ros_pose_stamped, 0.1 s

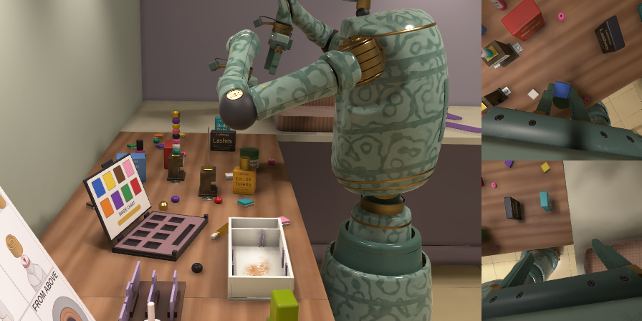R 409 -281 239, 25 9 -96, 34 -94 0, 110. L 432 112 144, 15 -10 -98, -50 -86 1, 28. Base. Camera 20 1671 499, 23 -93 -28, -97 -25 2
right_pose: {position: {x: 0.4086, y: -0.2806, z: 0.2387}, orientation: {x: -0.976, y: -0.171, z: -0.131, w: 0.022}}
right_gripper: {position: 0.1100}
left_pose: {position: {x: 0.4324, y: 0.1124, z: 0.1438}, orientation: {x: 0.962, y: -0.259, z: 0.085, w: 0.026}}
left_gripper: {position: 0.0280}
base: {forward: 0.0000, left: 0.0000, turn_left: 0.000}

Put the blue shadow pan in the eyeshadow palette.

right_pose: {position: {x: 0.4087, y: -0.2806, z: 0.2386}, orientation: {x: -0.976, y: -0.171, z: -0.131, w: 0.021}}
left_pose: {position: {x: 0.4462, y: 0.1671, z: 0.1426}, orientation: {x: 0.968, y: -0.234, z: 0.086, w: 0.022}}
left_gripper: {position: 0.0233}
base: {forward: 0.0001, left: -0.0002, turn_left: 0.000}
